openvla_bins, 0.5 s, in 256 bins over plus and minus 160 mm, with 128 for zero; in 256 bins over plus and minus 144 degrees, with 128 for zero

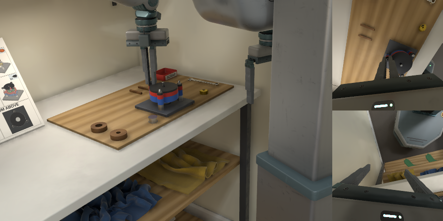R 325 -50 1230, 7 92 39, -89 23 -39, 128. L -50 -100 1261, 6 92 39, 97 3 -22, 9. Base. Camera 486, -7 -92 -39

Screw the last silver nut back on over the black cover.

128 128 128 128 128 128 255 128 128 128 124 79 107 49 128 128 128
